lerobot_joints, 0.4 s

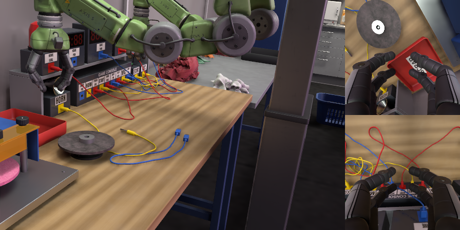R joints 2 -17 79 58 105 165 15, 487 -213 182, 3 0 -100, 3 100 0, 23, tips 18 -19 147, 18 19 146, -18 19 147, -18 -20 147. L joints 19 -15 80 53 105 165 -44, 471 331 180, 0 0 -100, 64 77 0, 27, tips 19 22 147, 18 -21 146, -18 -21 146, -18 21 146. Torso joints 773. Base. Camera -164 1144 461, 32 -89 -32, -93 -36 9
{"right_j1.pos": 2.3, "right_j2.pos": -17.4, "right_j3.pos": 79.3, "right_j4.pos": 58.4, "right_j5.pos": 104.9, "right_j6.pos": 164.8, "right_j7.pos": 14.5, "right_grip.pos": 18, "right_thumb_x.pos": 18.2, "right_thumb_y.pos": -19.3, "right_thumb_z.pos": 146.7, "right_index_x.pos": 18.4, "right_index_y.pos": 19.3, "right_index_z.pos": 146.4, "right_middle_x.pos": -18.4, "right_middle_y.pos": 19.5, "right_middle_z.pos": 146.7, "right_ring_x.pos": -18.4, "right_ring_y.pos": -19.5, "right_ring_z.pos": 146.8, "left_j1.pos": 18.7, "left_j2.pos": -14.7, "left_j3.pos": 80.1, "left_j4.pos": 53.1, "left_j5.pos": 104.7, "left_j6.pos": 164.9, "left_j7.pos": -43.6, "left_grip.pos": 21, "left_thumb_x.pos": 18.8, "left_thumb_y.pos": 21.7, "left_thumb_z.pos": 146.6, "left_index_x.pos": 18.4, "left_index_y.pos": -21.3, "left_index_z.pos": 146.5, "left_middle_x.pos": -18.4, "left_middle_y.pos": -21.2, "left_middle_z.pos": 146.3, "left_ring_x.pos": -18.4, "left_ring_y.pos": 21.3, "left_ring_z.pos": 146.4, "t1.pos": 773.1, "forward.pos": 0.0, "left.pos": 0.0, "turn_left.pos": 0.0}

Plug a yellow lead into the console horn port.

{"right_j1.pos": -12.8, "right_j2.pos": -29.1, "right_j3.pos": 79.5, "right_j4.pos": 68.6, "right_j5.pos": 104.6, "right_j6.pos": 165.3, "right_j7.pos": 31.1, "right_grip.pos": 18, "right_thumb_x.pos": 18.2, "right_thumb_y.pos": -19.2, "right_thumb_z.pos": 146.6, "right_index_x.pos": 18.4, "right_index_y.pos": 19.5, "right_index_z.pos": 146.4, "right_middle_x.pos": -18.4, "right_middle_y.pos": 19.4, "right_middle_z.pos": 146.7, "right_ring_x.pos": -18.4, "right_ring_y.pos": -19.4, "right_ring_z.pos": 146.9, "left_j1.pos": 18.7, "left_j2.pos": -14.7, "left_j3.pos": 79.9, "left_j4.pos": 53.2, "left_j5.pos": 104.8, "left_j6.pos": 164.8, "left_j7.pos": -43.5, "left_grip.pos": 22, "left_thumb_x.pos": 18.8, "left_thumb_y.pos": 21.8, "left_thumb_z.pos": 146.3, "left_index_x.pos": 18.4, "left_index_y.pos": -22.0, "left_index_z.pos": 146.8, "left_middle_x.pos": -18.4, "left_middle_y.pos": -21.4, "left_middle_z.pos": 146.4, "left_ring_x.pos": -18.4, "left_ring_y.pos": 21.5, "left_ring_z.pos": 146.4, "t1.pos": 773.1, "forward.pos": 0.1, "left.pos": 0.0, "turn_left.pos": 0.0}
